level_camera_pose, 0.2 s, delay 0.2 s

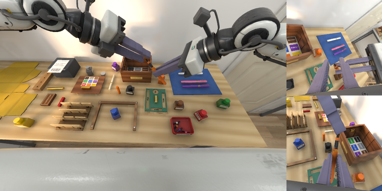R 58 271 300, -64 70 30, 42 0 91, 12. L 2 217 324, 75 60 29, 66 -68 -31, 29. Base. Head 0 56. Camera 453, 0 83 56, 100 0 0
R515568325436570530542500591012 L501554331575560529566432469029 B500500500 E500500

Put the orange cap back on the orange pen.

R515568325436570530542500591000 L488553331563571533577436491029 E499500
